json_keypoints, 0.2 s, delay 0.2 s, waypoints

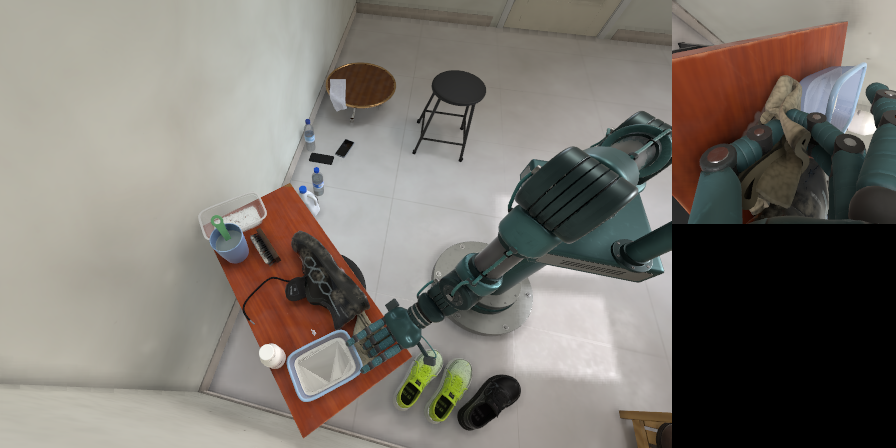R 522 513 28, 60 55 -58, 43 40 81, 0, tips 0 -8 141, 35 77 145, 12 9 144, -12 11 145, -35 78 145. Camera 577 642 885, 13 -48 -87, -97 -23 -1
{"arm": {"points": [450.6, 446.6, 98.3, 517.7, 508.9, 20.0, 526.4, 516.9, 36.5], "thumb": [0.0, -8.3, 141.2], "index": [34.5, 77.4, 145.1], "middle": [11.5, 9.0, 144.3], "ring": [-11.5, 11.4, 144.8], "little": [-34.5, 77.7, 144.8]}}

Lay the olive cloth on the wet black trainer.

{"arm": {"points": [487.2, 423.6, 98.1, 553.8, 486.7, 20.1, 562.3, 494.7, 36.4], "thumb": [0.0, 7.4, 132.9], "index": [34.5, 78.3, 145.0], "middle": [11.5, -3.0, 138.3], "ring": [-11.5, -4.6, 137.8], "little": [-34.5, 77.5, 144.9]}}
